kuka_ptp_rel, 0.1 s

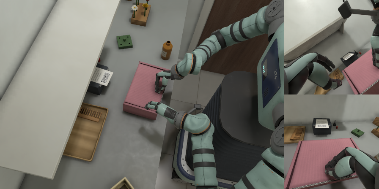R joints 32 21 -45 117 44 -113 150, 437 -20 84, 14 57 -81, 75 -59 -29, 0, tips 12 32 104, 18 40 105, 4 37 102. L joints 32 51 -60 133 -2 -76 110, 439 99 142, 52 -28 -80, -83 7 -56, 33, tips 12 -16 105, 18 -62 105, 3 -62 105. Torso joints 236. Base. Camera 443 496 982, 5 -47 -88, -98 -21 5

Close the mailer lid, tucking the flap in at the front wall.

R: PTP_REL {A1 0.29, A2 -0.36, A3 1.53, A4 1.21, A5 2.06, A6 -2.56, A7 -0.03}
L: PTP_REL {A1 1.42, A2 -1.68, A3 0.01, A4 -2.37, A5 0.22, A6 0.83, A7 -0.81}
L: GRIP(33.3)
